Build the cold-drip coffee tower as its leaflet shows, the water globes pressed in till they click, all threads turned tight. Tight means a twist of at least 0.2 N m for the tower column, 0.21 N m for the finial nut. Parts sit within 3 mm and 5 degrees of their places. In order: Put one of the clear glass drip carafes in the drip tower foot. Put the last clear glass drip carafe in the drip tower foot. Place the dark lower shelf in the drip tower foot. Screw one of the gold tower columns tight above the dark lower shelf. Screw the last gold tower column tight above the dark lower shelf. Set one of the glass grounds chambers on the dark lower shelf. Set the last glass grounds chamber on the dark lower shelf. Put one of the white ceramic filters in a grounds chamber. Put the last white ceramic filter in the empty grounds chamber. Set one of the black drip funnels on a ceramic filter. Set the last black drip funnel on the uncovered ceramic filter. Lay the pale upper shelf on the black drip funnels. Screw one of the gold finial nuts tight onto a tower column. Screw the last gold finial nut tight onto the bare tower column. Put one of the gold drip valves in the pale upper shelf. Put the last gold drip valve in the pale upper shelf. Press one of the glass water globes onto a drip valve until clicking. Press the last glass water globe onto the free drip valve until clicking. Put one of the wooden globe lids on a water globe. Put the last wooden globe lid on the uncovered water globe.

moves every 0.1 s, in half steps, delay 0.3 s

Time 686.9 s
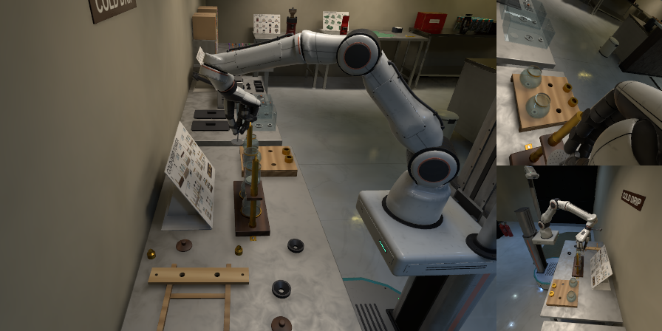C532 R495625522499600500566501575001t521554676i533576678m509577678r486561580l469560573e571539458

R526538495
R513542496t500507498i499496499
R506526498t500508498
R502508499t500509498
hold
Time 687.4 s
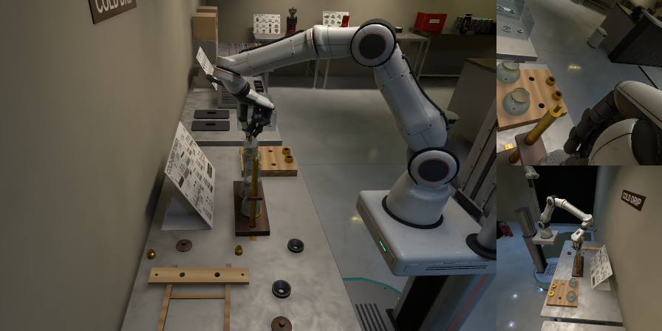C532 R506629520499600500572500570001t521554676i533576678m509577678r486561580l469560573e578533456

Rt500507498
hold
R501502498499500498500
R501506496501500498500
R501510496
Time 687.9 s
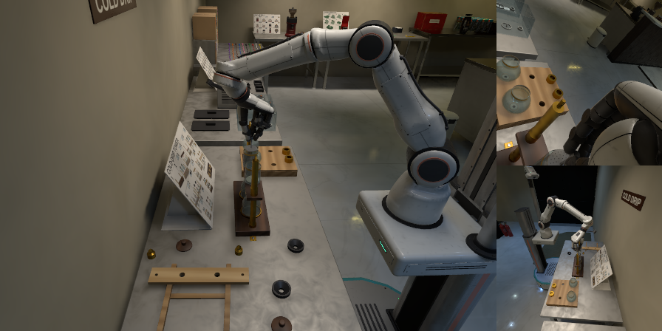C532 R506631520500600500572500569001t521554676i534576678m509577678r486561580l469560573e577534457

R503512497
R504518499
R502526499
R502532499
R502534499
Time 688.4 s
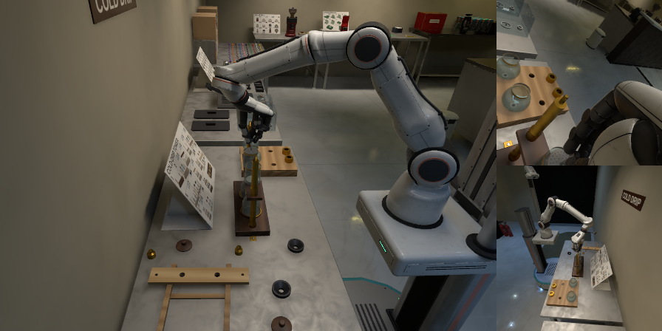C532 R506634519501600501572499569001t521554676i533576678m509577678r486561580l469560573e576535457

R502526499
R504518499t500509497
R504512499
R502508499
R502504499t500507498i500497499
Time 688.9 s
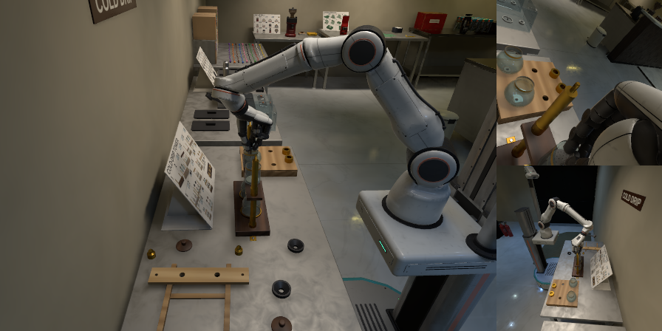C532 R506642519501600501572499569001t521554676i533576678m509577678r486561580l469560573e573537458

Rt499506498i500498499m499496498
hold
hold
Rt500504499m500497499
Rt500501500i500499500m500499500
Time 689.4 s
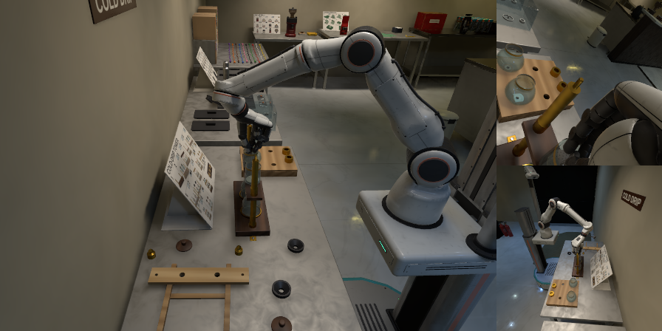C532 R506644519501600501572499569001t521554676i534576678m509577678r486561580l469560573e573538458

Rt500499500i500501500m500501500
Rt500499500i500502500m500501500
Rt500498500i500503500m500502500
R502498499t500497500i500503500m500503500
Rt500493500i500508500m500508500r500499502l500499502
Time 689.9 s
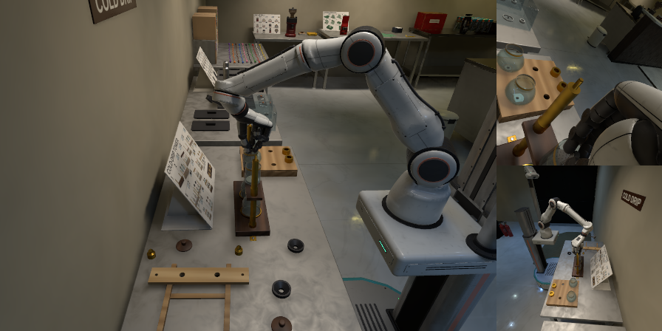C532 R506644519501600501572499569003t521553676i534576678m508578678r486561580l469560573e573538458

Rt500487500i501513500m500513500r500500505l500500504
Rt500485501i500515501m501515501r500497508l501497507
Rt501484502i500514501m501515502r500498505l500499504
Rt501485503i500512502m501511502r500496506l501497505
R502504499t501490503i500507502m500505502r500498507l501498506
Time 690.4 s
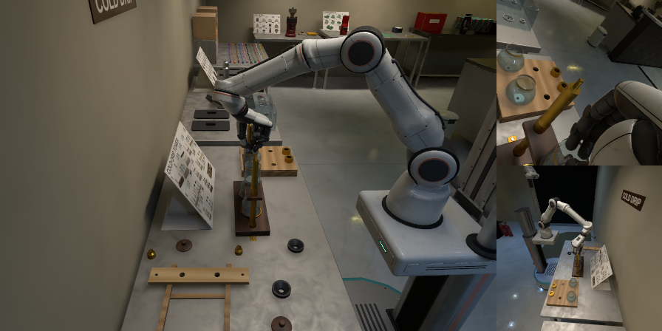C532 R506644519501600501572499569011t521551674i534583676m508583676r486561583l469559575e573538458

R502502499t501497502i501505502m500502502r500499506
R501492498t501503500i500499500m500497500r500501500l501500500
R501480496t501508498i500496499m500495498r500500496l501501496
R508464492m500495498r500500496
R517458485i500498500r500500497
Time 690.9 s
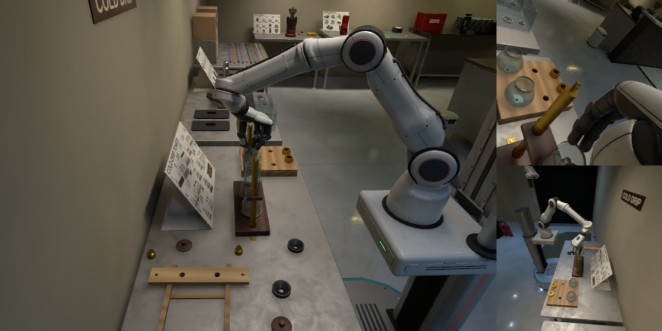C532 R506643519501600501572499569025t521546676i533592678m509593678r486557593l470555584e573537458

R527466472t500494501i500505501m500505501r500501500l501500500
R538484458t499478503i501517502m500517502r500500503l500500502
R551502444t499469503i501523501m500524502
R561512435t499474501i500519500m500519501r499500503l500500503
R567524427r499500503l500500503
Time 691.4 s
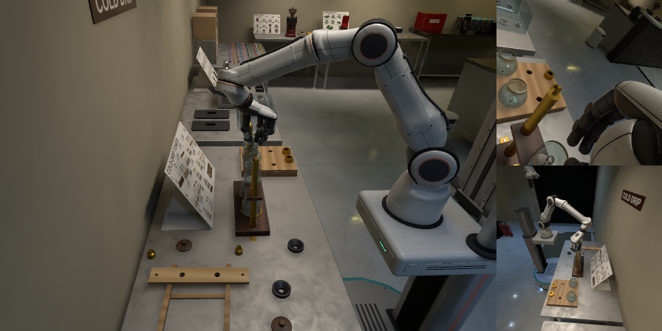C532 R510635515501600501572499570020t522550675i533591677m509591676r486557589l470556580e578533455

R568532423
R568538423i500501500r500500501
R565538422
R559540421
R551540422
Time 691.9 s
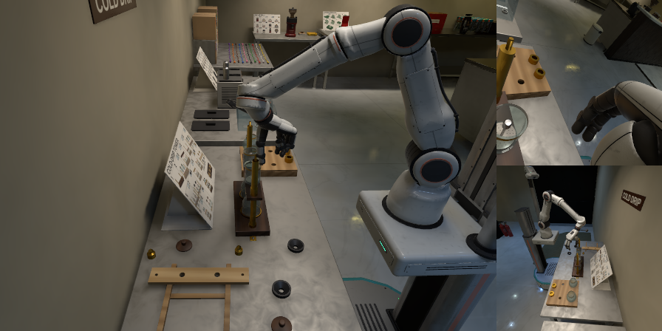C532 R527641496500600501572499570071t521520676i533613678m509613678r486557594l470556585e590524447

R543540422
R534540420
R525540416496500499500
R516540415
R509540412
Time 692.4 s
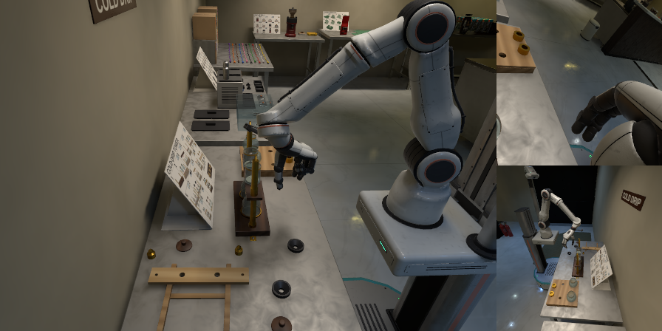C532 R541652475501600502572498569072t521520676i533613678m509613678r486557594l470556585e597521440

R502542410
R493542408
R486542404496500501500
R478542404
R474544406
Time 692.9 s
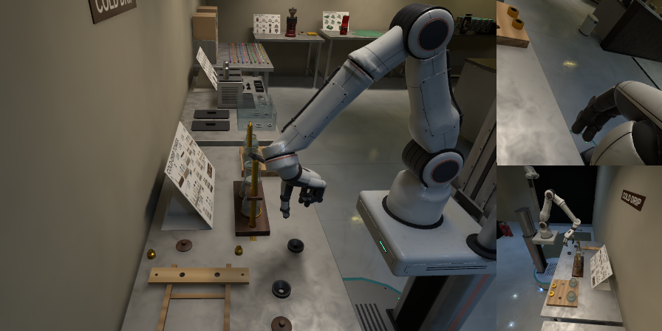C532 R544664451501600502572498569072t521520676i533613678m509613678r486557594l470556585e592522433

R472546406
R471548409494500502500
R472552412
R474556422
R480558437
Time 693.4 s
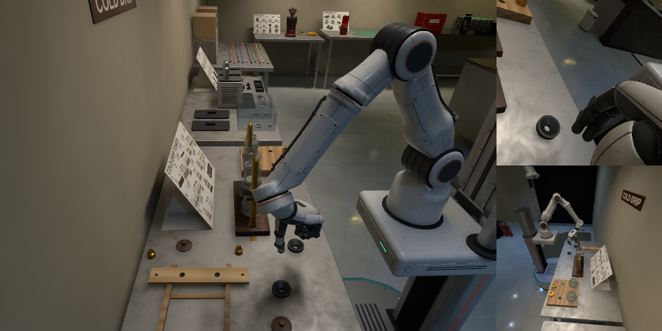C532 R538676426501600502572498569072t521520676i533613678m509613678r486557594l470556585e580531420

R484558450
R488552470
R492544486
R496526495
hold
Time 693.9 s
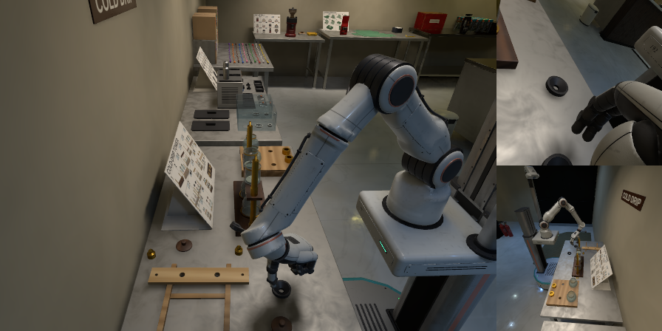C532 R533691408501600502572498569072t521520676i533613678m509613678r486557594l470556585e569544408

hold
hold
hold
hold
R501500504
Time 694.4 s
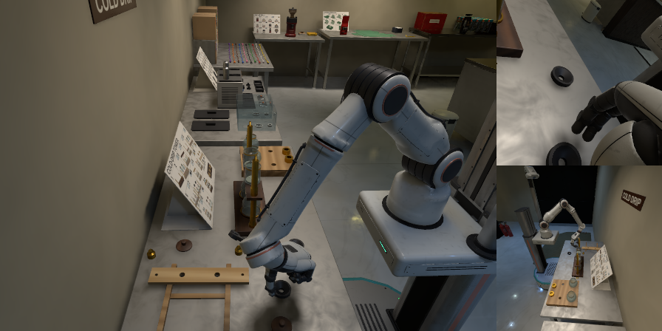C532 R532696406500600500572500569072t521520676i533613678m509613678r486557594l470556585e566548406

hold
hold
R501498502
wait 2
R502512501
R502526501
R502530501
R502524501
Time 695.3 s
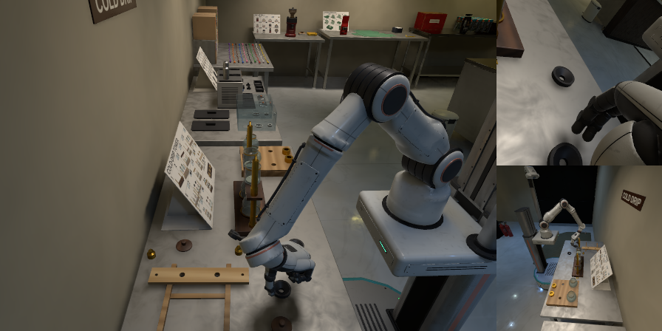C532 R532696407500600500572500569072t521520676i533613678m509613678r486557594l470556585e566548406

R501516502
R501510502
hold
hold
Rt500503500i500497500m500497500
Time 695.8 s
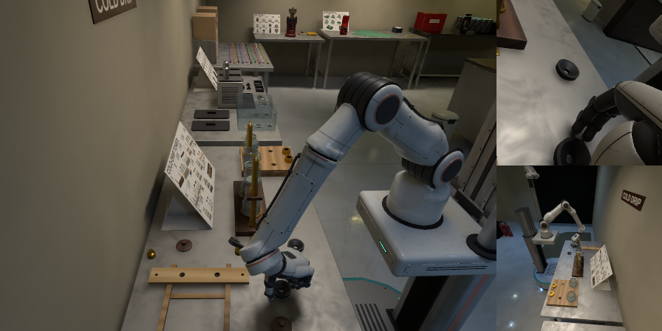C532 R532703407500600500572500569072t521520676i533613678m509613678r486557594l470556585e563553405

Rt500505500i500495500m500495500
Rt500505500
Rt500504500i500495500m500495500
Rt500504500i500495500m500495500
Rm500495500
Rt500503500i500495500m500495500
Rt500504500i500495500m500495500
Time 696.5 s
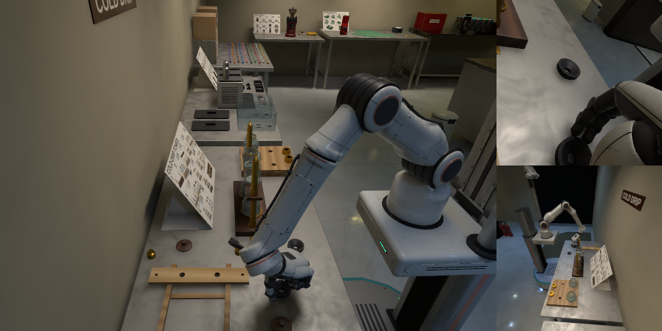C532 R532703407500600500572500569062t521524676i533609678m509608678r486557594l470556585e562553405

Rm500499500
Rt500499500i501500500
Rt500507499i500497499m500497499r500500499l500500499
Rt501514498i499494499m500493498r500500496l501500496
R502496501t501520496i499491498m499491497
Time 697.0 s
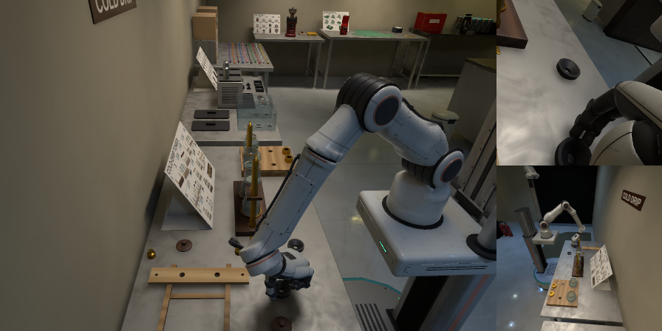C532 R532703407500600500572500569054t521527677i534603678m509602678r486557594l470556585e562553405

R502484501t502518497r500500496l501501496
R501466504t501518497i499490499m500490498r500500496l501501496
R499444511m500490498r500500496
R497430518r500501496l500501497
R495420526i499491498r500501496l500501497
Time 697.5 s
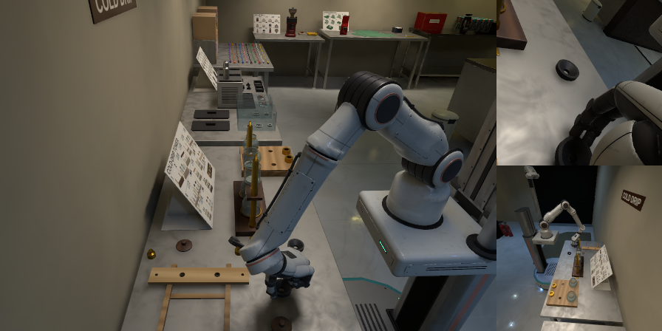C532 R532701407500600500572500569051t522529676i534602678m508601677r486557589l470557580e563552405

R491414536
R489410544r500501496l500501497
R487408551
R487410558
R486412562r499502498l500501498
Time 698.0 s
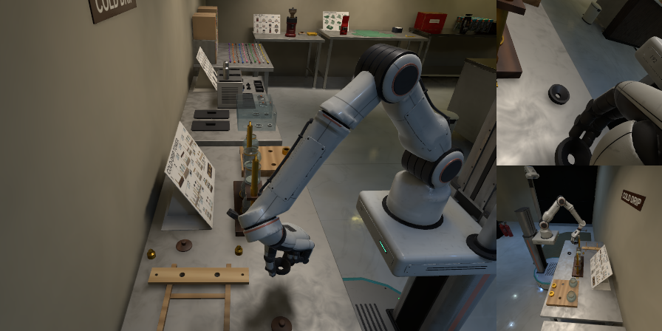C532 R530681413500600499572501569051t521529676i534601678m509601678r486558583l470558575e571540412

R486414562
R485414564
R483416567r500502499
R484418569
R484420569
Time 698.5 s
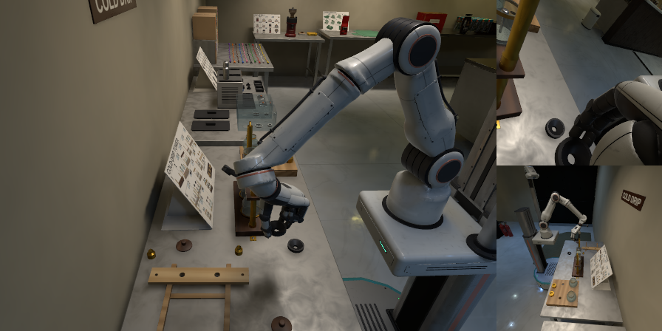C532 R526657428500600499572501569051t521529676i534601678m509601678r486560580l469560572e582529423

R482420569
R480422572
R481424574
R483424573
R482430571
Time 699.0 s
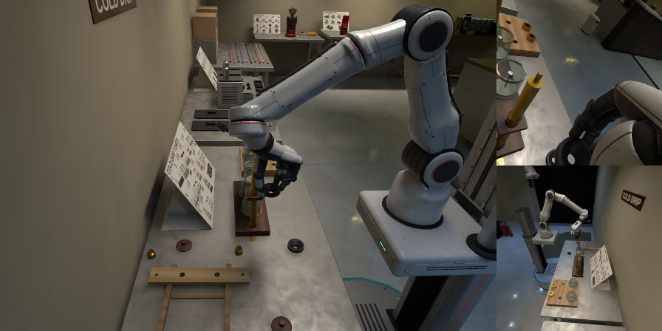C532 R521635446500600499572501570051t521529676i534601678m509601678r486561579l469560572e591523431

R482438569
R482444571
R484454569
R485466564
R484480561
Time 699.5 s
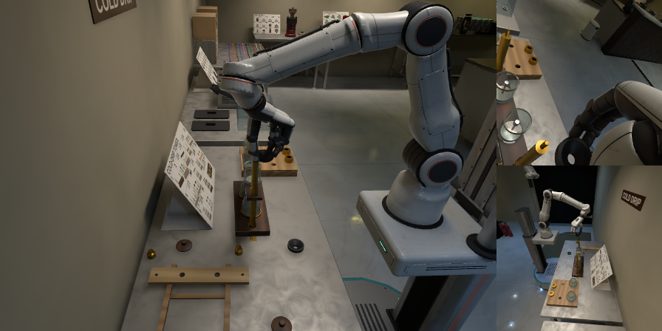C532 R516617465500600499572501569051t521529676i534601678m509601678r486561579l469560572e594522437

R486492556
R489504549
R489516544
R492532538
R493544533
